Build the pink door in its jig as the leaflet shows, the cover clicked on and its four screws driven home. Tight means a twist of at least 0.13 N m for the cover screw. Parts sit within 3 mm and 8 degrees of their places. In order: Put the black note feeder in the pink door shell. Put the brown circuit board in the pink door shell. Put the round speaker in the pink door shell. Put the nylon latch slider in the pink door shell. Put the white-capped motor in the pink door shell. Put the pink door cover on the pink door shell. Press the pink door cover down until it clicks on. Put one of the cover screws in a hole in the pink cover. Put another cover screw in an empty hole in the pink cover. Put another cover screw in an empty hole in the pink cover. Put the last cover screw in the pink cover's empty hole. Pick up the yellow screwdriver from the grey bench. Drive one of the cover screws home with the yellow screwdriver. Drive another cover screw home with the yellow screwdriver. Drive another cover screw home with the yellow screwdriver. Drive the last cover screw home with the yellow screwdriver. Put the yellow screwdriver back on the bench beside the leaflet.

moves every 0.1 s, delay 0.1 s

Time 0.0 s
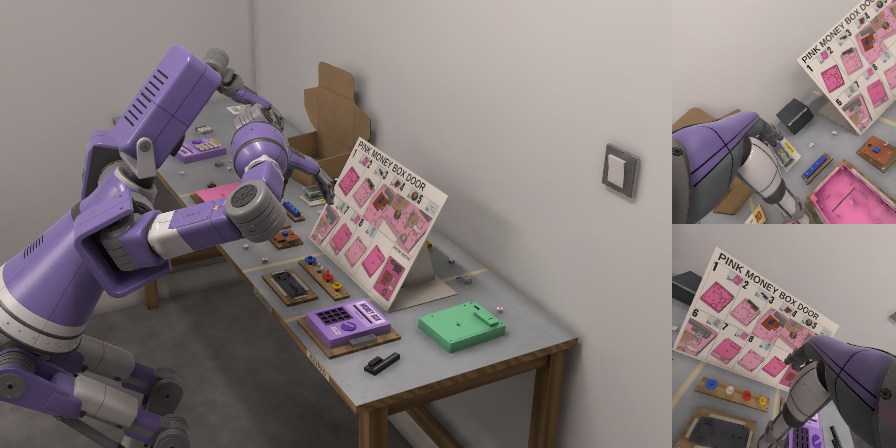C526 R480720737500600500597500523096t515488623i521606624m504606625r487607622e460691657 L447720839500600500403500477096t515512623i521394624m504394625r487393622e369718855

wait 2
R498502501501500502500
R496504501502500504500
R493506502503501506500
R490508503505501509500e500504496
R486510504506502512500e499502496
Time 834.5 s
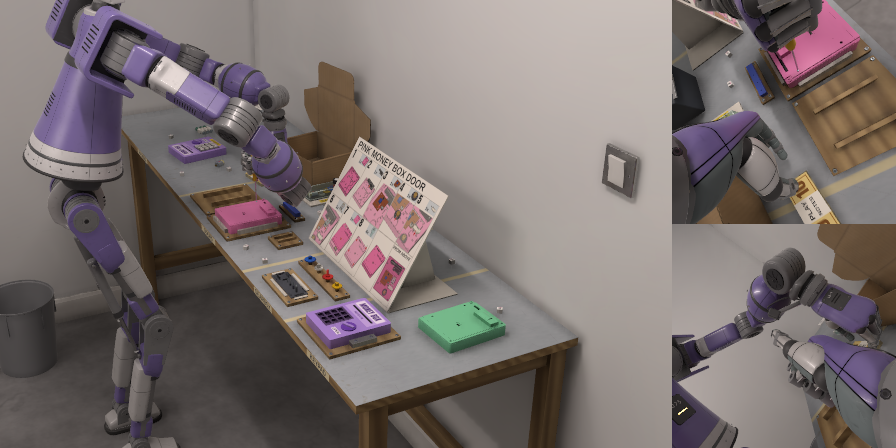C526 R427739845401493513513490599000t567594580i523544559m505542550r488541547e440691784 L449763886470582549457443570018t515476624i515430625m507457574r490460566e393692915

R499503499
hold
hold
R500502499
hold
R500502500500501501500
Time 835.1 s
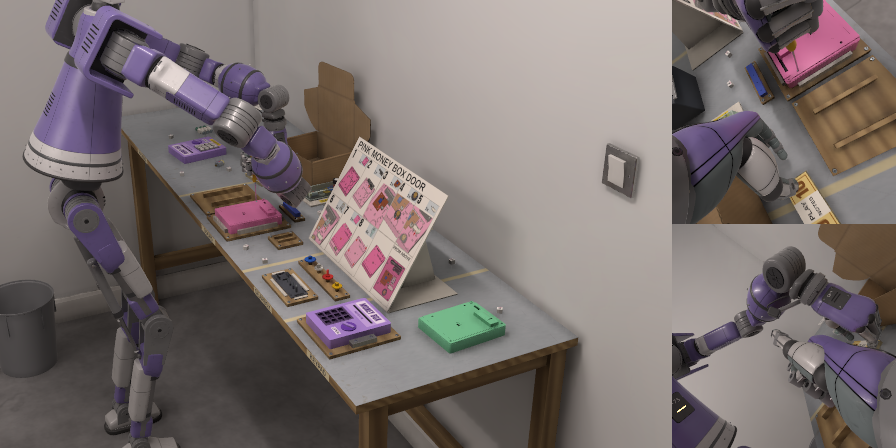C526 R427740845401494512513489599000t567594580i523544559m505542550r488541547e440691784 L449763886470582549457443570018t515476624i515430625m507457574r490460566e393692915

R500502502500505501500
R500502504500510501500
R500502506500516501500
R501502507500519501500
R501502508499521502500
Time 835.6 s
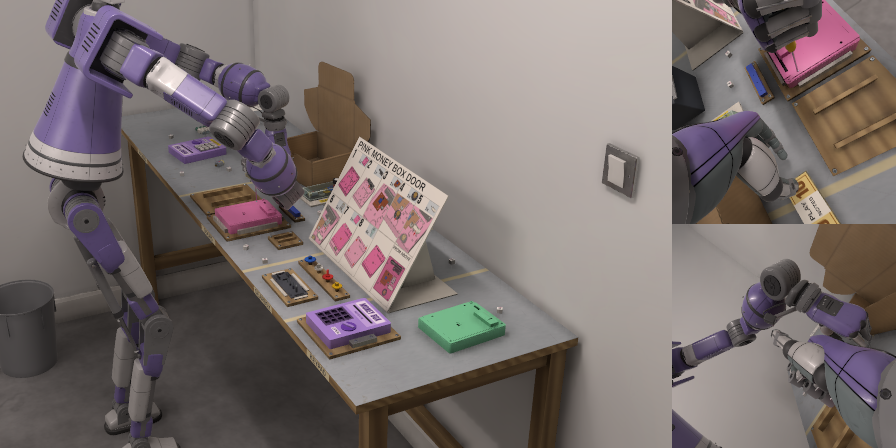C526 R427740849406495532533488594000t567594580i523544559m505542550r488541547e438691776 L449763886470582549457443570018t515476624i515430625m507457574r490460566e393692915

R502502508499522502500
R503502508500522501500
R503502507500521501500
R503502506500519502500
R503502504500515502500
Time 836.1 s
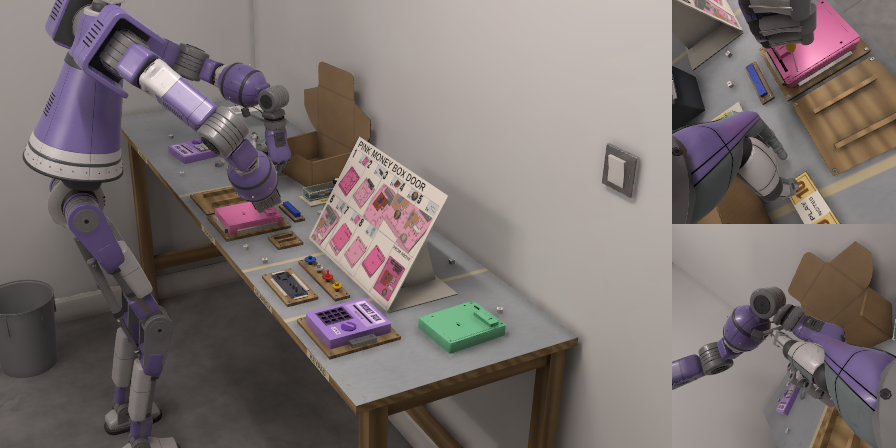C526 R429740854421494562562489578000t567594580i523544559m505542550r488541547e433691766 L449763886470582549457443570018t515476624i515430625m507457574r490460566e393692915

R502502502500509501500
hold
R500502500
hold
R500502500500501502500
R502502502500507502500
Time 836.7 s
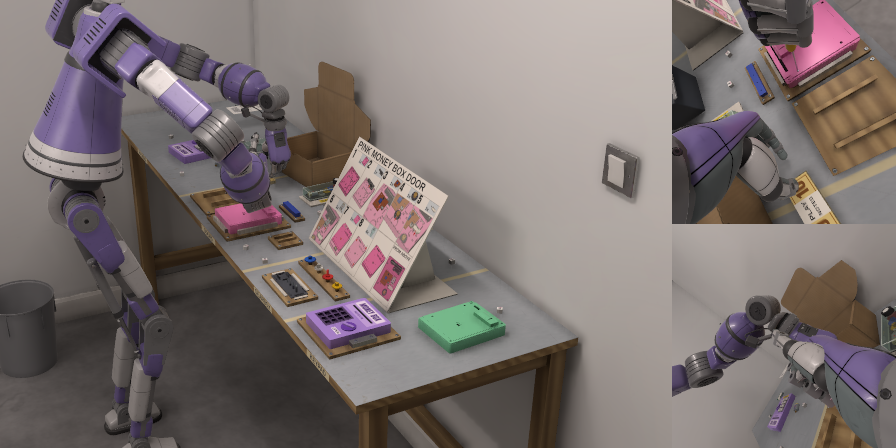C526 R430740855428494569569489571000t567594580i523544559m505542550r488541547e430691763 L449763886470582549457443570018t515476624i515430625m507457574r490460566e393692915

R503502504500514501500
R505502506501521501500e487508489
R507502507501526501500e484511489
R509502507500528501500
R509502506500528501500
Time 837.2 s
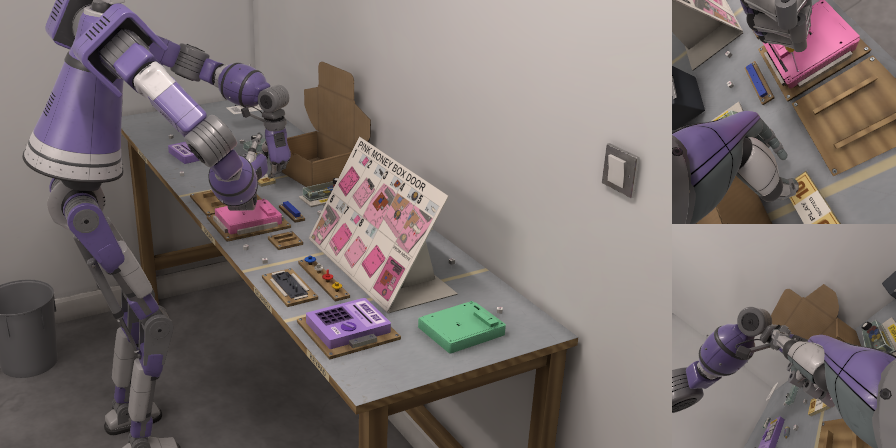C526 R434740859454494588588488545000t567594580i523544559m505542550r488541547e424695757 L449763886470582549457443570018t515476624i515430625m507457574r490460566e393692915

R510502505501528501500
R511502505501529501500
R511502504501529501500
R511502502500528501500
R510502501500524501500e485520511
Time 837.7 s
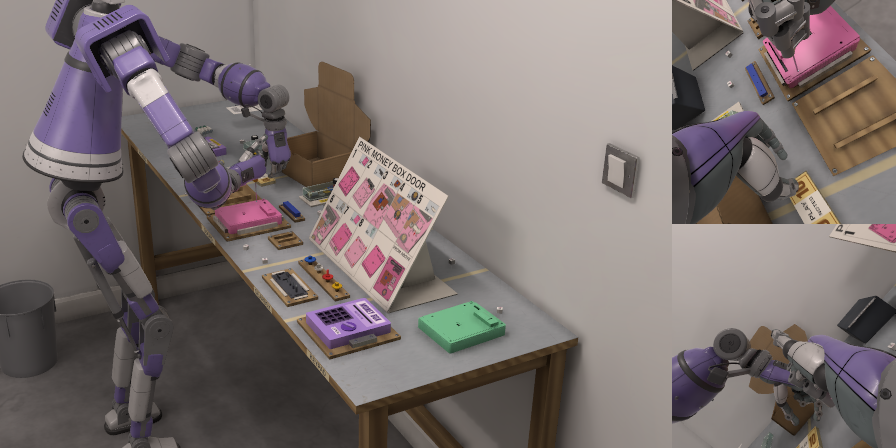C526 R441740862497493600599488503000t567594580i523544559m505542550r488541547e415704757 L449763886470582549457443570018t515476624i515430625m507457574r490460566e393692915

R508502500501519501500
R504502500501512501500
hold
R500502499
hold
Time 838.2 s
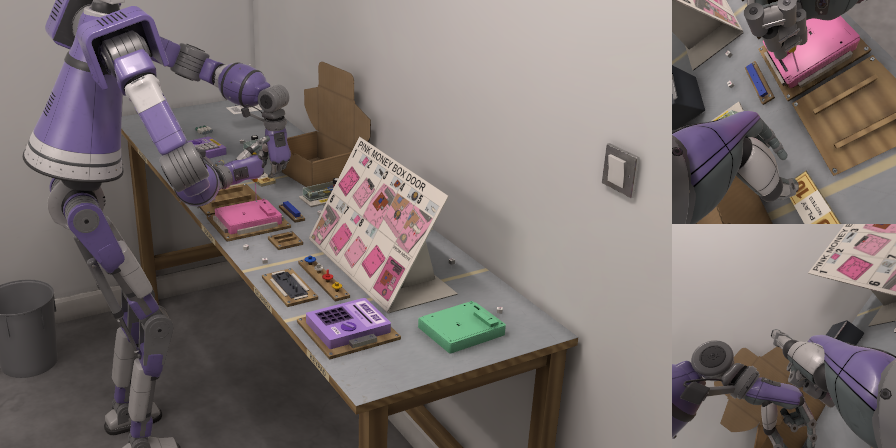C526 R445740862524494597596489476000t567594580i523544559m505542550r488541547e410710760 L449763886470582549457443570018t515476624i515430625m507457574r490460566e393692915

R501502499501502500500
R503502500501507500500
R506502499501514500500
R508502498501521500500
R511502497501526500500
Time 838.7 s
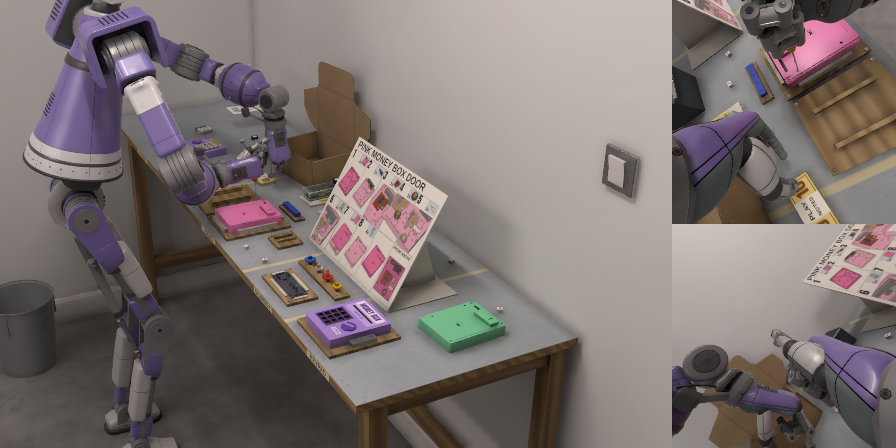C526 R448740861541494591590489459000t567594580i523544559m505542550r488541547e406715764 L449763886470582549457443570018t515476624i515430625m507457574r490460566e393692915

R511502496501527500500e483523529
R511502495501528500500e484522532
R510502493501528500500e483521535
R510503492501529500500e483519537
R509502491501529499500e485516540
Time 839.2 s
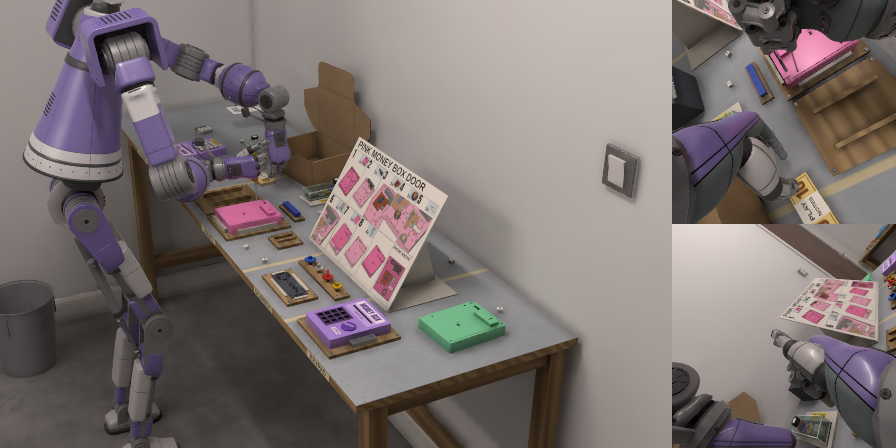C526 R454740858576494565564489424000t567594580i523544559m505542550r488541547e399724776 L449763886470582549457443570018t515476624i515430625m507457574r490460566e393692915

R508502491500528499500e482514540
R506502492500524500500e480512536
R504502493501519500500e481509530
R502502495501511499500
R500502498501505499500
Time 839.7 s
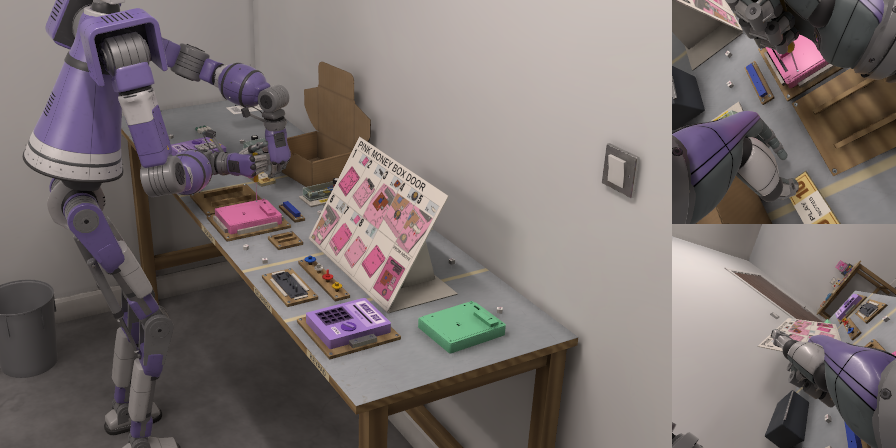C526 R459740852596494529528489405000t567594580i523544559m505542550r488541547e390730795 L449763886470582549457443570018t515476624i515430625m507457574r490460566e393692915

R500502499
hold
hold
R499499499
R498496499500498499500e492501496
R496494503500486499500e491499478
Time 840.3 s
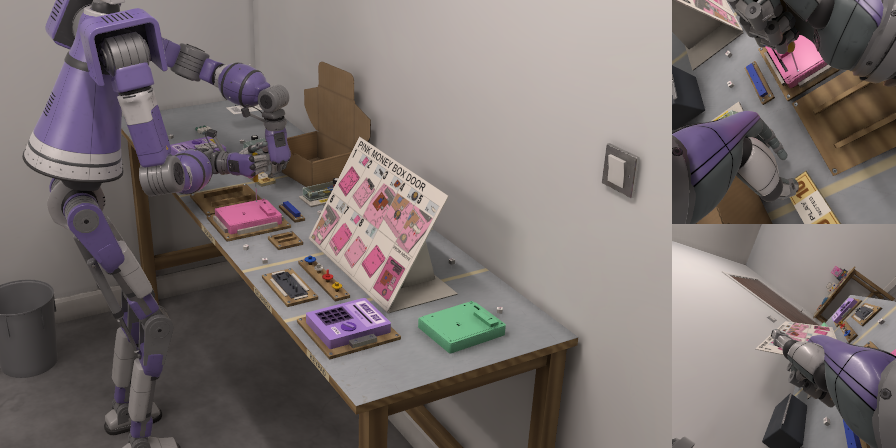C526 R458739852596494528527489404000t567594580i523544559m505542550r488541547e388731794 L449763886470582549457443570018t515476624i515430625m507457574r490460566e393692915

R493495509501471499500e501493457
R487497512501456499500e517481436
R483499514500445499500e532467426
R478499511500441499500e543454430
R476500506500441500500e547447445
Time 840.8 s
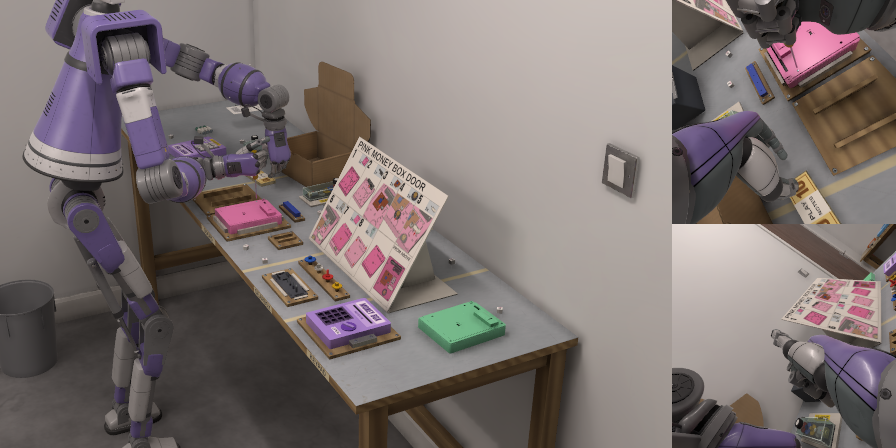C526 R452737859564493577576489436000t567594580i523544559m505542550r488541547e394723770 L449763886470582549457443570018t515476624i515430625m507457574r490460566e393692915

R476500500500442500500e547446462
R478501496499444500500e546451480
R481502491498446500500e545458496
R483502488498447500500e544466511
R485502484499446500500
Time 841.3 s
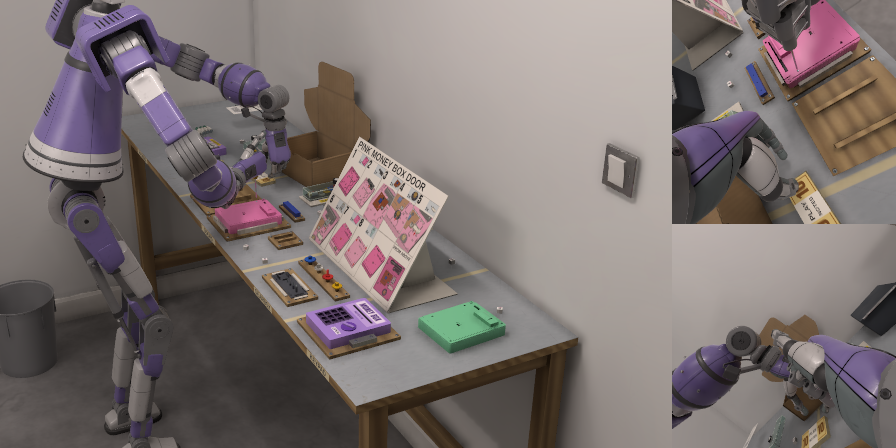C526 R435737859459492591591488540000t567594580i523544559m505542550r488541547e422695756 L449763886470582549457443570018t515476624i515430625m507457574r490460566e393692915

R487501481499444500500
R491501480498447500500
R495500483498456499500
R498501487499468499500
R500502492500479500500
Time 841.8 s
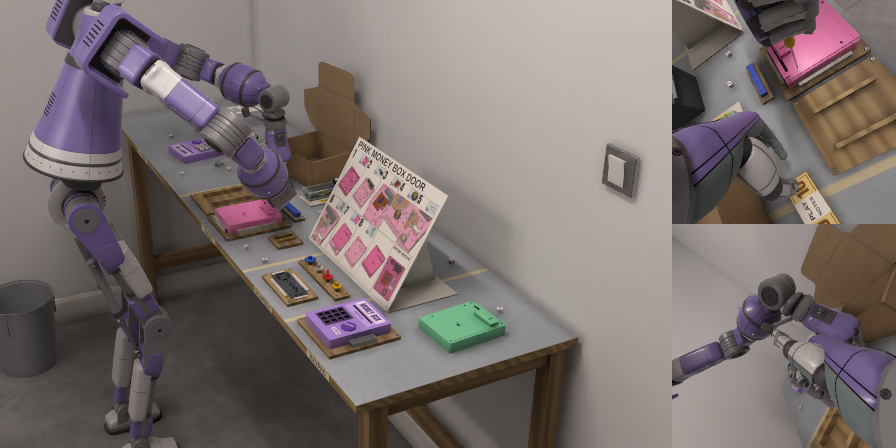C526 R428738849406493533534489594000t567594580i523544559m505542550r488541547e435692772 L449763886470582549457443570018t515476624i515430625m507457574r490460566e393692915

R500502495500487500500
hold
hold
hold
R500501500
R500503500
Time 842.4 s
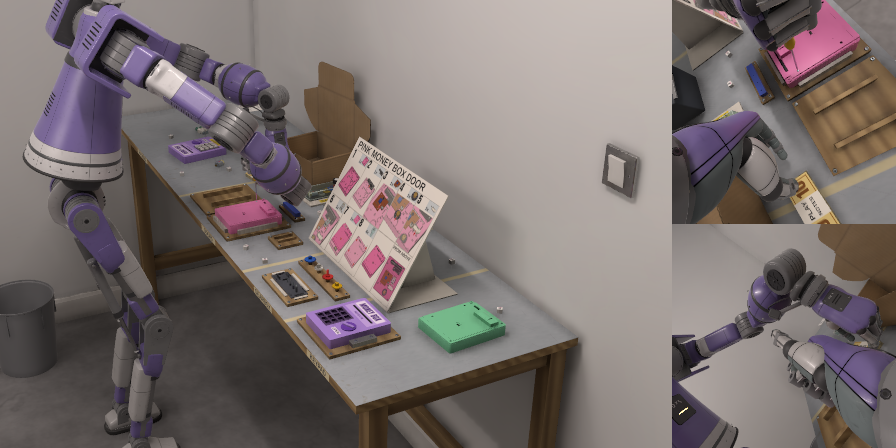C526 R427739845401494512513489599000t567594580i523544559m505542550r488541547e438694781 L449763886470582549457443570018t515476624i515430625m507457574r490460566e393692915

R499505500
R498505499500501500500
R498503501500505500500
R499503503500510500500
R500502506500516501500
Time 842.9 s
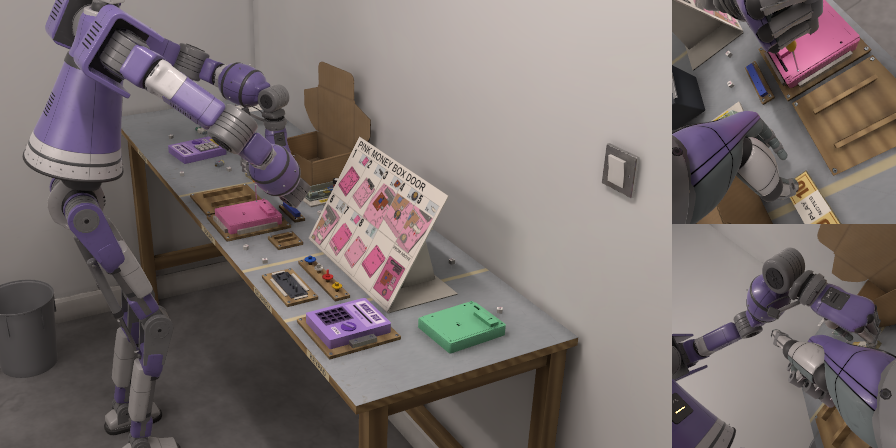C526 R427740846402495517518489598000t567594580i523544559m505542550r488541547e436694779 L449763886470582549457443570018t515476624i515430625m507457574r490460566e393692915

R501502508499522502500
R502502509499526502500e488498470
R503502510500528502500e486499471
R505503511500530501500
R506503511500532501500
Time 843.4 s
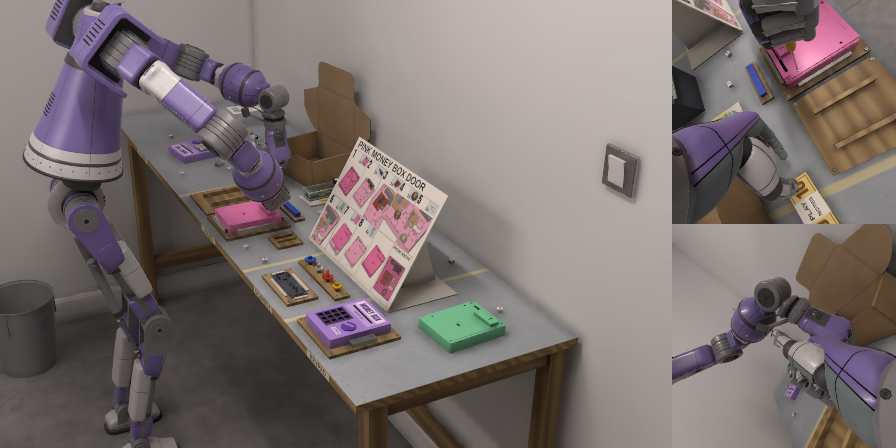C526 R428740852414494551552488585000t567594580i523544559m505542550r488541547e432693767 L449763886470582549457443570018t515476624i515430625m507457574r490460566e393692915

R507503510500532502500
R508503509500532502500
R510503508501532502500
R511503507501532502500
R512503506501533502500
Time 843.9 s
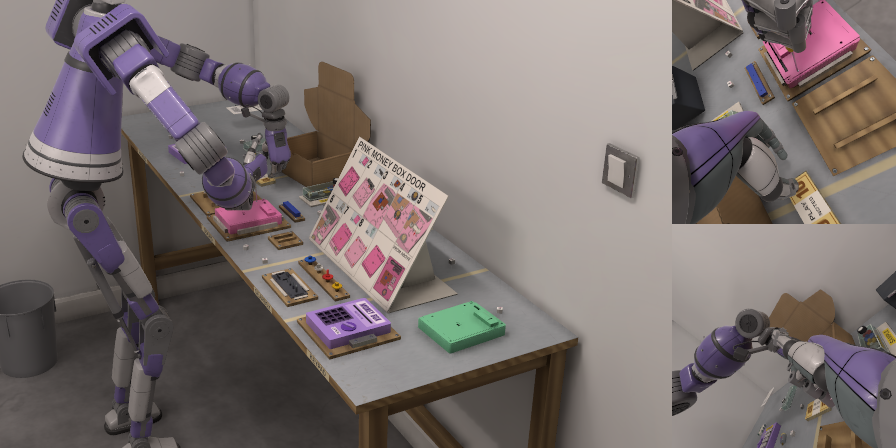C526 R434740859455494589589488544000t567594580i523544559m505542550r488541547e420698755 L449763886470582549457443570018t515476624i515430625m507457574r490460566e393692915

R512503505501534502500e469526501
R513503503501535501500
R514503502501535501500
R515503500501536502500
R515503498501537502500
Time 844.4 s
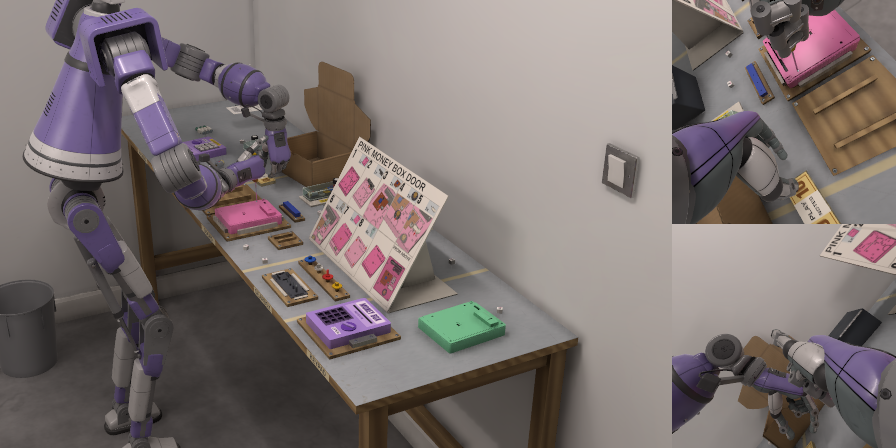C526 R444740862519494598597488481000t567594580i523544559m505542550r488541547e401714759 L449763886470582549457443570018t515476624i515430625m507457574r490460566e393692915

R515503496501537501500e468533536
R515503495501538500500e471530543
R514503493501538500500e473527549
R512503491501537500500e476523552
R511503490501534500500e482517551
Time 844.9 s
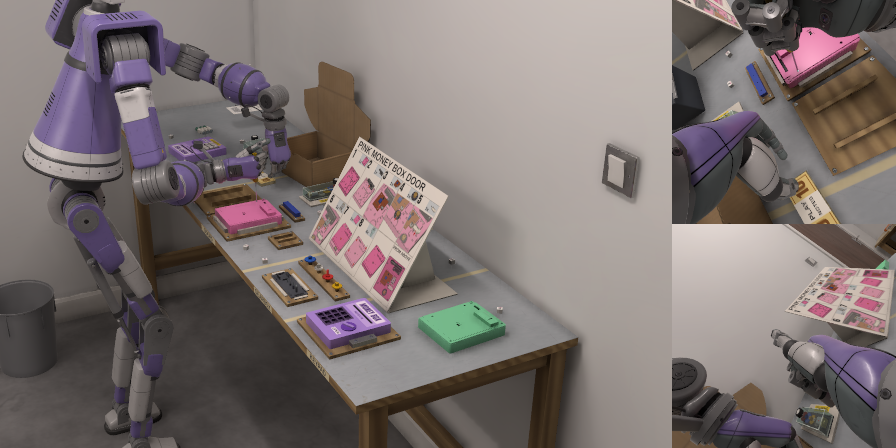C526 R454740858574494567566488426000t567594580i523544559m505542550r488541547e386728780 L449763886470582549457443570018t515476624i515430625m507457574r490460566e393692915

R509503490502531500500e488511548
R506502491502525500500
R504502493501518500500
R502502496501510499500
hold
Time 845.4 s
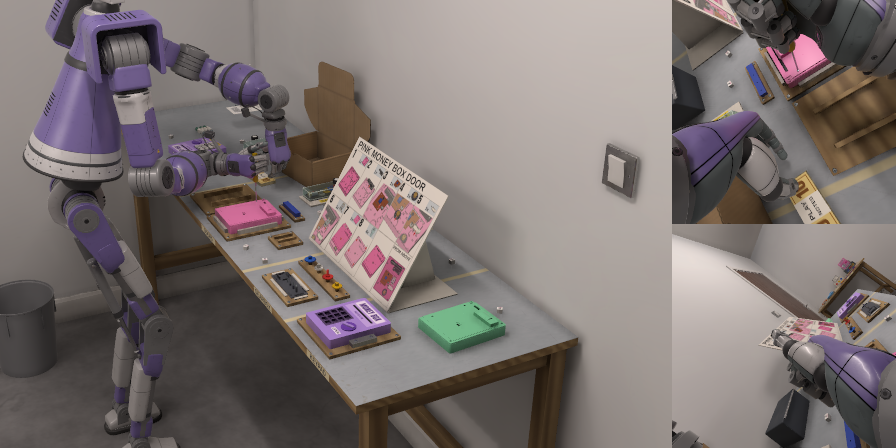C526 R458740852595495529529488405000t567594580i523544559m505542550r488541547e383732796 L449763886470582549457443570018t515476624i515430625m507457574r490460566e393692915

hold
hold
R500499499
R499496499501499499500
R497494503501486499500
R493495509501471499500
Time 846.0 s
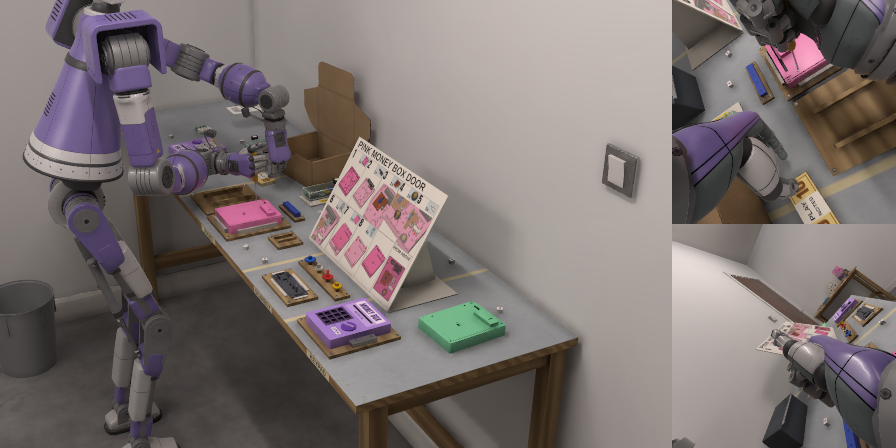C526 R458739852596494529528489405000t567594580i523544559m505542550r488541547e382732796 L449763886470582549457443570018t515476624i515430625m507457574r490460566e393692915

R487497512500456499500e520482433
R482498514500446499500e535468423
R478500511500441500500e546455428
R476500507500440500500e551447442
R476500501499441500500e552445459
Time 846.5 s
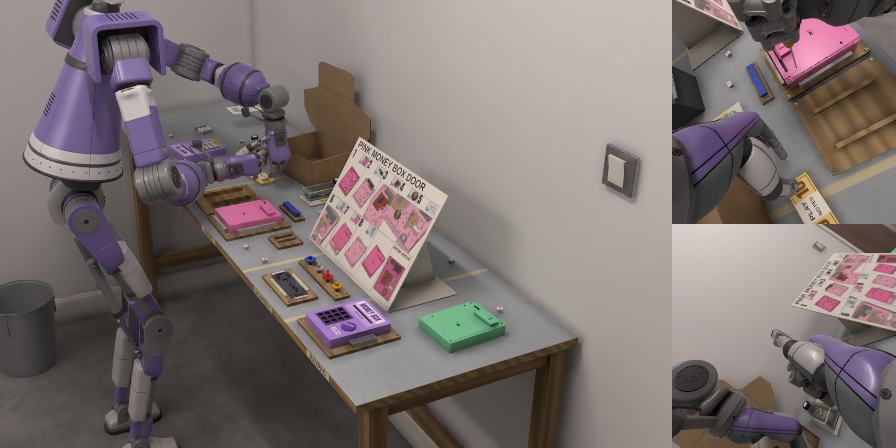C526 R449737860547492588587489452000t567594580i523544559m505542550r488541547e395720764 L449763886470582549457443570018t515476624i515430625m507457574r490460566e393692915

R478501496499446500500e550452479
R481502491499448500500e549458495
R484502488499448500500
R486500486499448500500
R487501483499445500500
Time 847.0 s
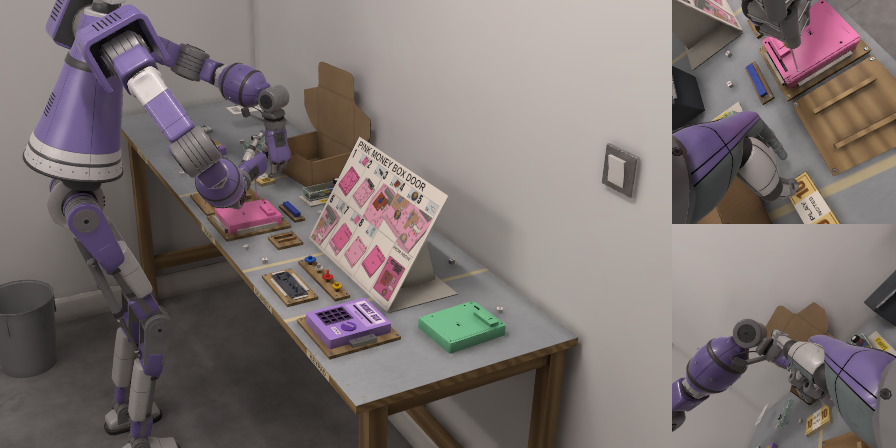C526 R433737857446492584584488553000t567594580i523544559m505542550r488541547e424695757 L449763886470582549457443570018t515476624i515430625m507457574r490460566e393692915

R489501481498445499500
R494501482498455499500
R498501486499466500500
R499501491500476500500
R500502495500485500500
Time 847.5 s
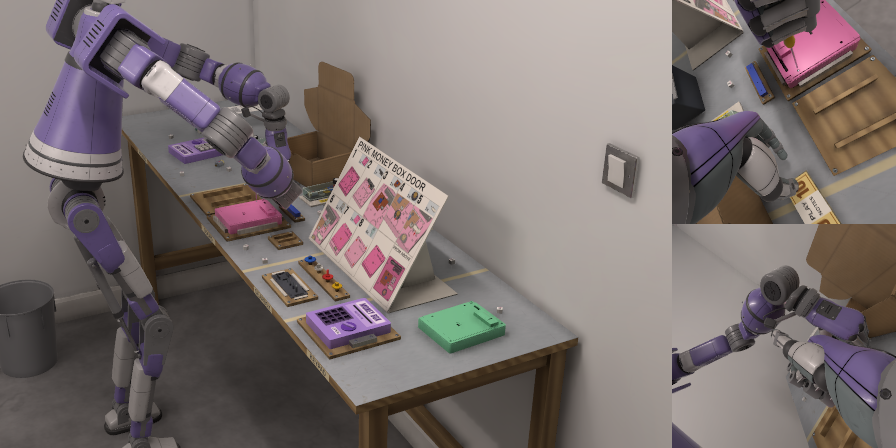C526 R428738846403493522522490597000t567594580i523544559m505542550r488541547e436694778 L449763886470582549457443570018t515476624i515430625m507457574r490460566e393692915

hold
hold
hold
R500501500
R500503500
R498504500
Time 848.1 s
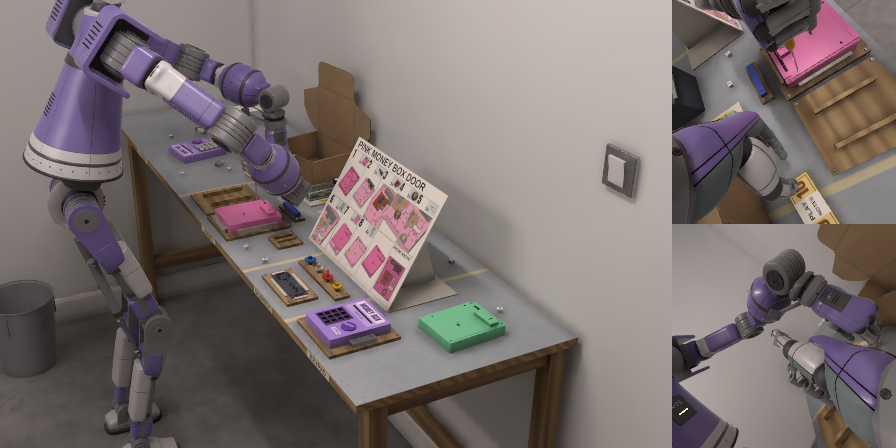C526 R428739845401493513513489599000t567594580i523544559m505542550r488541547e437695781 L449763886470582549457443570018t515476624i515430625m507457574r490460566e393692915

R498504499
R498503501500505499500
R499503503500510500500
R500502505500517501500
R501502508499522501500e491497474
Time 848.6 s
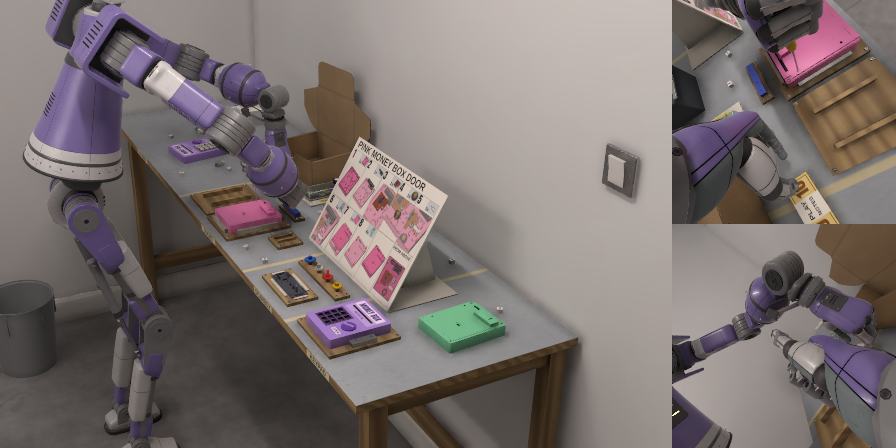C526 R427740847403494522522488597000t567594580i523544559m505542550r488541547e435695775 L449763886470582549457443570018t515476624i515430625m507457574r490460566e393692915

R502502509499526501500e488497471
R503502510500528502500
R504503511500530502500
R506503511500532501500
R507503510500532501500
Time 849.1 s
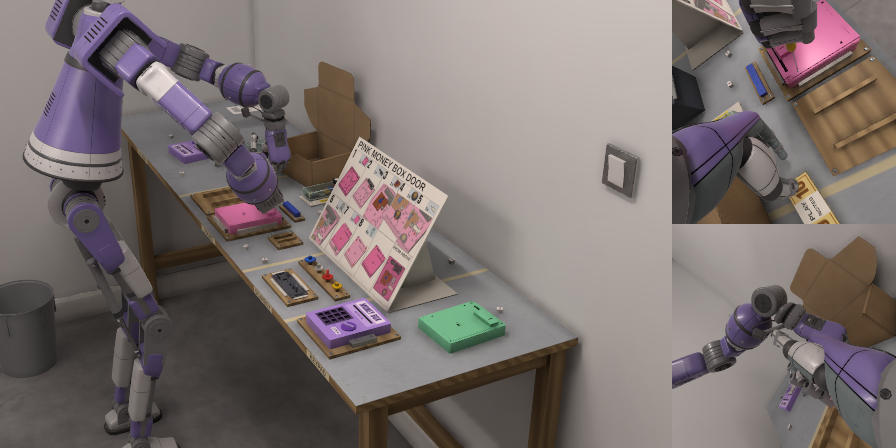C526 R429740853421494560561488579000t567594580i523544559m505542550r488541547e429694763 L449763886470582549457443570018t515476624i515430625m507457574r490460566e393691915

R508503509500532502500
R510503508500532502500
R511503507500532502500
R512503506501533502500e469523495
R512503505501534501500e467527501
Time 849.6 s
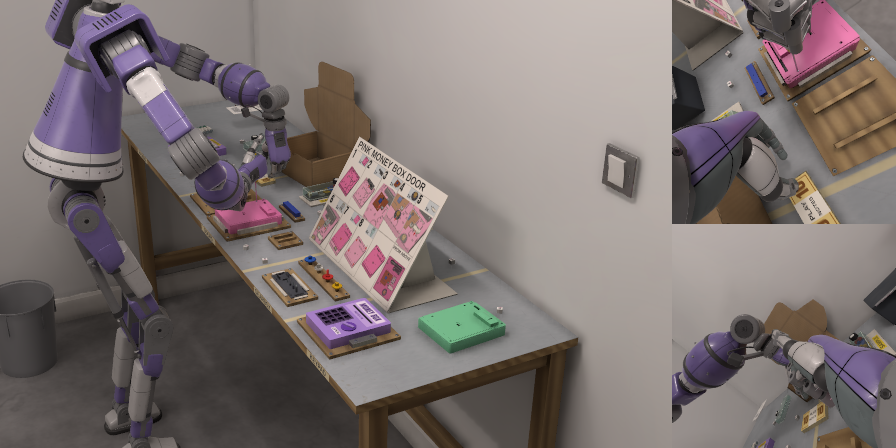C526 R437740860471494595595488528000t567594580i523544559m505542550r488541547e412703754 L449763886470582549457443570018t515476624i515430625m507457574r490460566e393692915

R513503503501534501500e465530507
R514503502501535501500e463532514
R515503500501536501500
R515503498501537501500
R515503496501537501500
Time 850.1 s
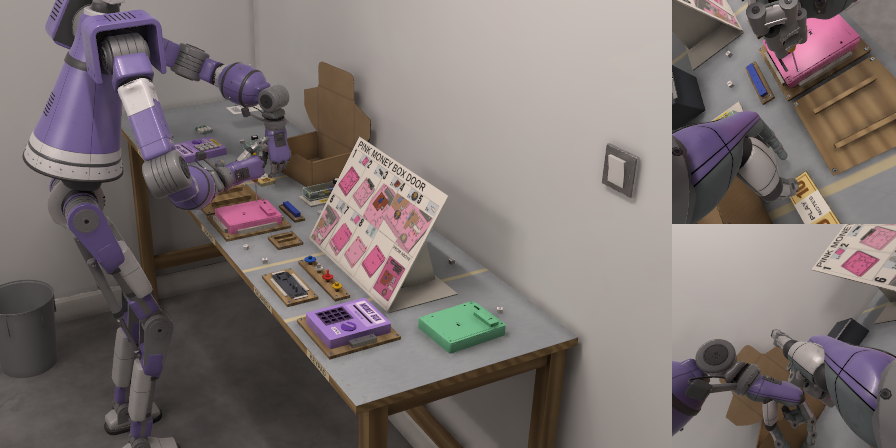C526 R446740861531494595594488468000t567594580i523544559m505542550r488541547e394719762 L449763886470582549457443570018t515476624i515430625m507457574r490460566e393692915

R514503495501537501500
R513503493501538501500e472526550
R513503491501537500500
R511503490501535500500
R509503490502531500500
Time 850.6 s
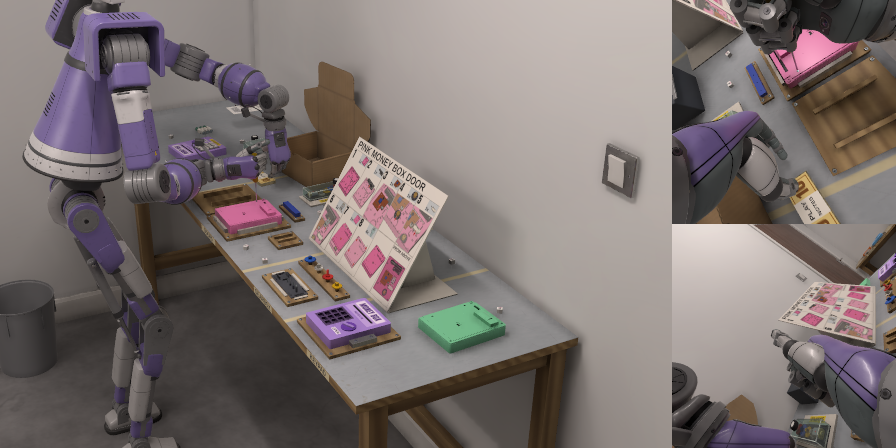C526 R456740856582494557556488418000t567594580i523544559m505542550r488541547e381730786 L449763886470582549457443570018t515476624i515430625m507457574r490460566e393692915

R506503492501524500500
R503503494501517500500
R502502496501510499500
hold
R500502499502502499500
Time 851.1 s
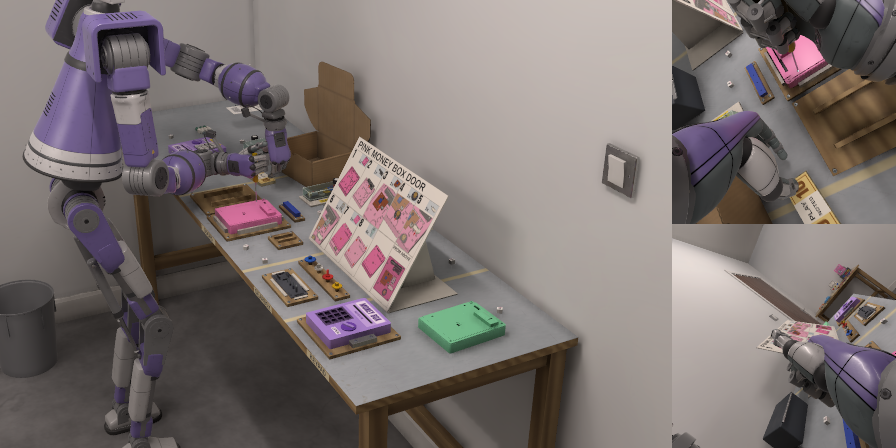C526 R458740852596495529528488405000t567594580i523544559m505542550r488541547e379732798 L449763886470582549457443570018t515476624i515430625m507457574r490460566e393692915

hold
hold
R499499499
R499496499501498499500
R497494503501486499500e505498474
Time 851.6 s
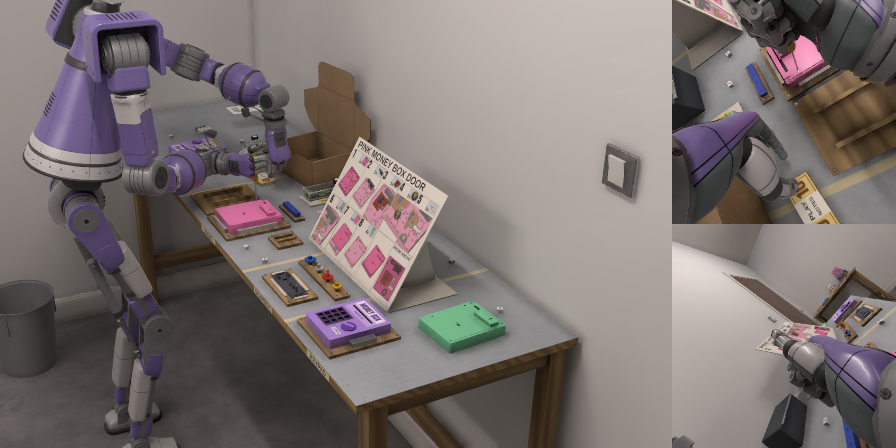C526 R458740852596494528527489404000t567594580i523544559m505542550r488541547e378732797 L449763886470582549457443570018t515476624i515430625m507457574r490460566e393692915

R493495509500471499500e510493451
R487497512500456499500e519483430
R482499514500445500500e533469419
R478499511500441500500e547457424
R476500507500439499500e555448439
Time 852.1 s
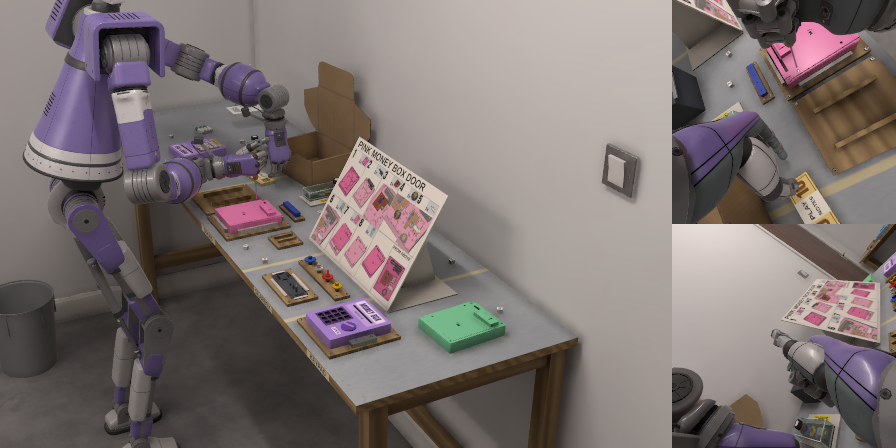C526 R451737860556493583582489444000t567594580i523544559m505542550r488541547e392721764 L449763886470582549457443570018t515476624i515430625m507457574r490460566e393692915

R476501501500442500500e556447459
R478501496499445500500e556450478
R481502492499447500500e554456495
R484501488499449500500e550464509
R486501485499449500500
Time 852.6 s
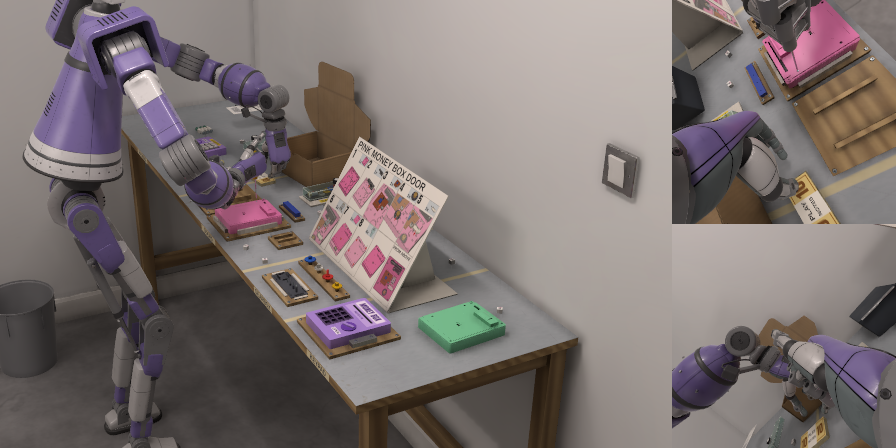C526 R436737860469492595595488530000t567594580i523544559m505542550r488541547e414701753 L449763886470582549457443570018t515476624i515430625m507457574r490460566e393692915

R486502482499444499500
R489501481498445499500
R494501482498453499500
R498501486498466500500
R499501491499476500500
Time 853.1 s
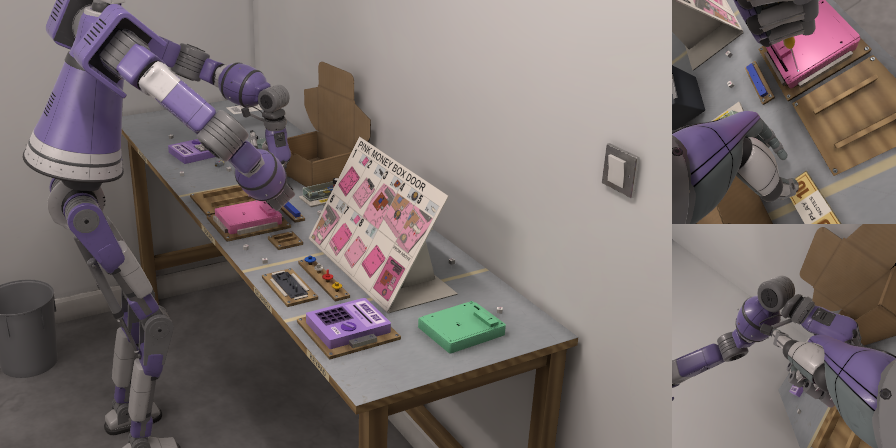C526 R428738849407493536536489592000t567594580i523544559m505542550r488541547e433694770 L449763886470582549457443570018t515476624i515430625m507457574r490460566e393692915

R500502495500485500500
hold
hold
hold
R499501500
R499503500
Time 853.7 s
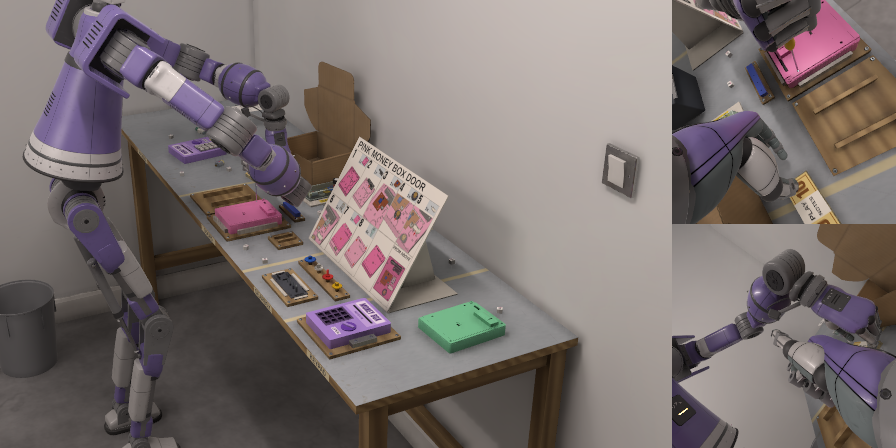C526 R428739845401493513513489599000t567594580i523544559m505542550r488541547e436695780 L449763886470582549457443570018t515476624i515430625m507457574r490460566e393692915

R499505499
R498505499
R498503501500505499500
R499503503500510500500
R500503506500516501500
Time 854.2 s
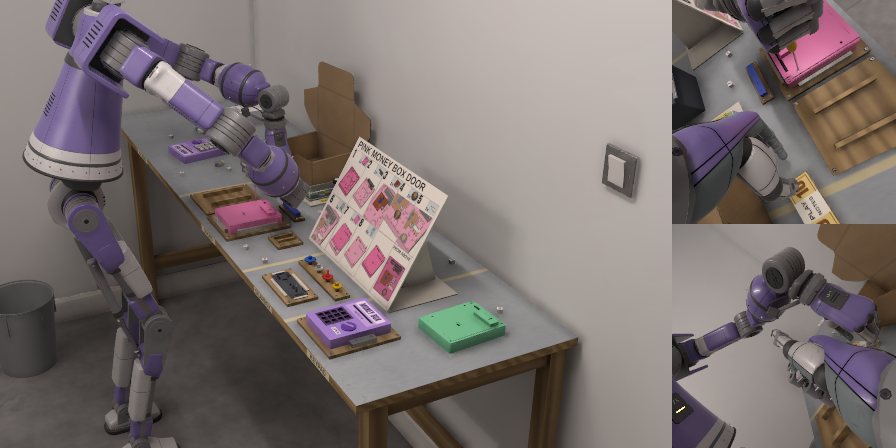C526 R427740846402495517518489598000t567594580i523544559m505542550r488541547e435695778 L449763886470582549457443570018t515476624i515430625m507457574r490460566e393692915

R501502508500522501500
R502502509499526502500
R503502511500528502500
R504503511500530502500e482501473
R506503511500532502500
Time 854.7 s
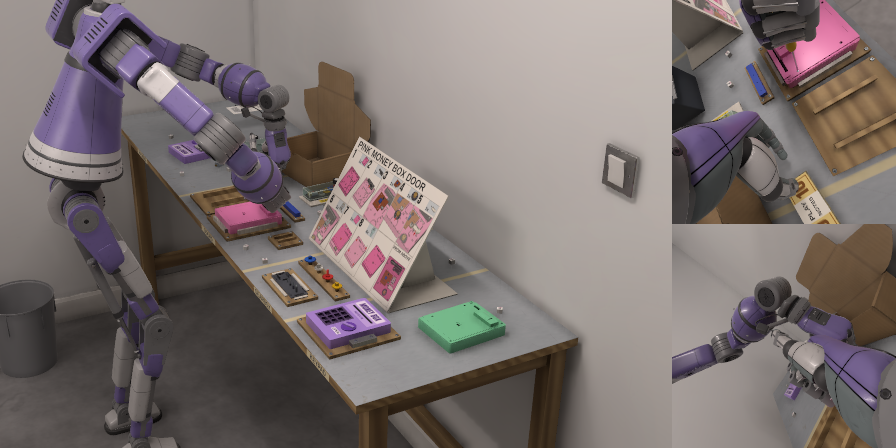C526 R428740853417495556556488582000t567594580i523544559m505542550r488541547e428695763 L449763886470582549457443570018t515476624i515430625m507457574r490460566e393692915

R507503510500532502500
R508503509500532502500
R510503508500533502500
R511503507500533502500
R512503506501534502500
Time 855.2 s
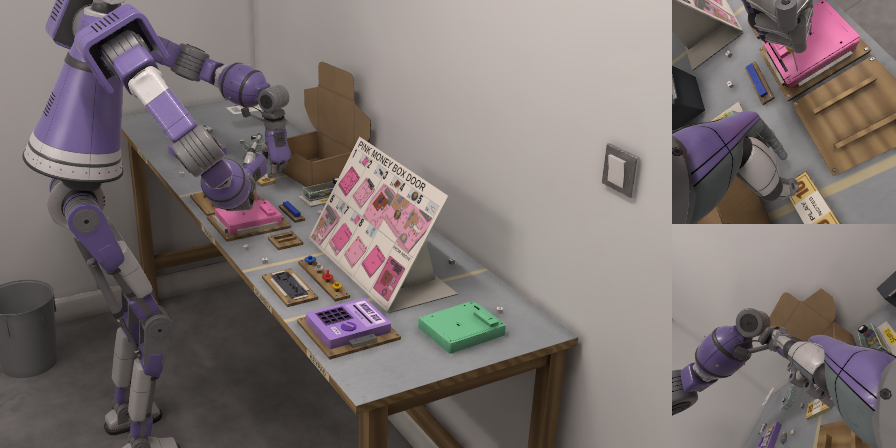C526 R434740859454494589589488545000t567594580i523544559m505542550r488541547e418699755 L449763886470582549457443570018t515476624i515430625m507457574r490460566e393692915

R513503505501534501500
R514503503500535501500e461530508
R514503502501535502500
R514503500501536501500
R514503498501536501500
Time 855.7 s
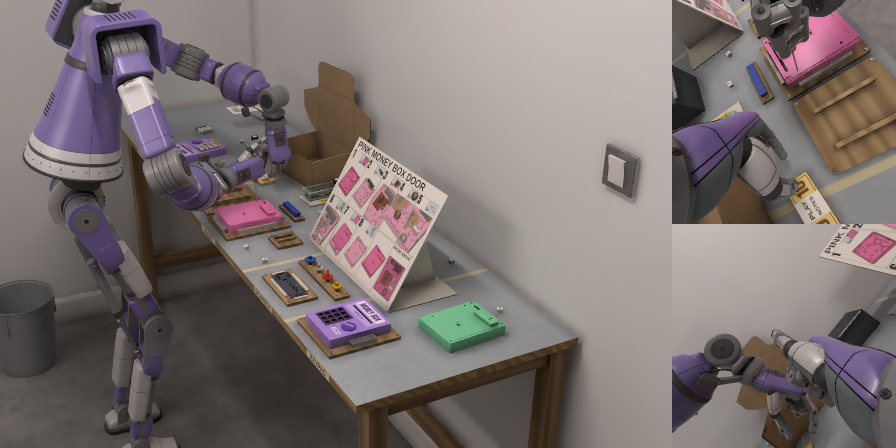C526 R444740862519494598597488480000t567594580i523544559m505542550r488541547e395716759 L449763886470582549457443570018t515476624i515430625m507457574r490460566e393691915

R515503497501537501500
R515503495501538501500e466529547
R514503493501538501500e472524552
R513503491501537501500e477520556
R511503490501534500500e483514554
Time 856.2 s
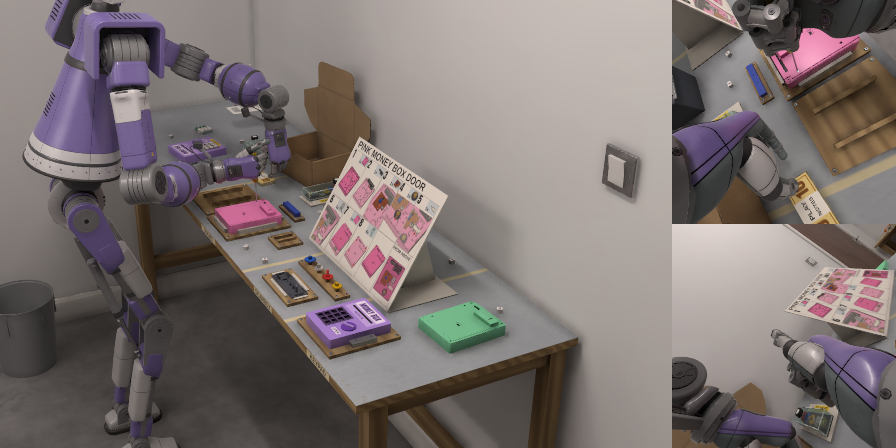C526 R454740858575494566565488425000t567594580i523544559m505542550r488541547e379730782 L449763886470582549457443570018t515476624i515430625m507457574r490460566e393692915

R508503490501530500500e490509550
R506503492502524500500
R504502493502518500500
R501499495501510499500
R499495498501502499500
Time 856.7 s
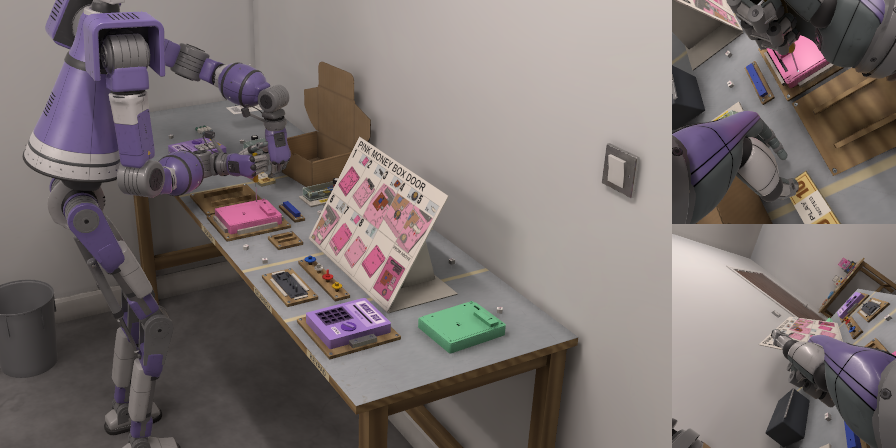C526 R458740852595495530529489405000t567594580i523544559m505542550r488541547e375732799 L449763886470582549457443570018t515476624i515430625m507457574r490460566e393692915

R497494503501487499500
R494495509501472499500
R487498512501456499500e518485428
R482499513500446500500e535472417
R477500510500440500500e550458419
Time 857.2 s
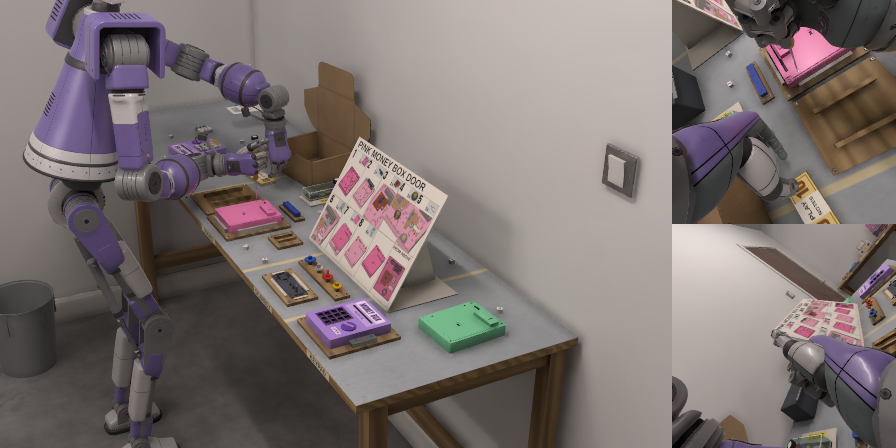C526 R455738857579493561560489421000t567594580i523544559m505542550r488541547e378730782 L449763886470582549457443570018t515476624i515430625m507457574r490460566e393692915

R475499507500439500500e560449434
R476500501499443500500e563447456
R479502496499445500500e562449477
R482502491499447500500e559454494
R484501488499449500500e553463509
